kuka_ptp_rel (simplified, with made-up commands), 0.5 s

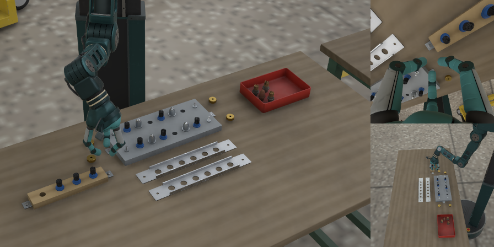R joints 11 10 98 36 -89 120, 466 -12 82, 0 0 -100, -58 -81 0, 27, tips 0 -22 152, 19 11 152, -19 11 152. Torso joints 813. Base. Camera 1784 60 1229, -77 9 -63, 8 100 4

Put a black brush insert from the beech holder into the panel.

PTP_REL {A1 7.56, A2 9.81, A3 -14.57, A4 -3.70, A5 10.07, A6 6.84}
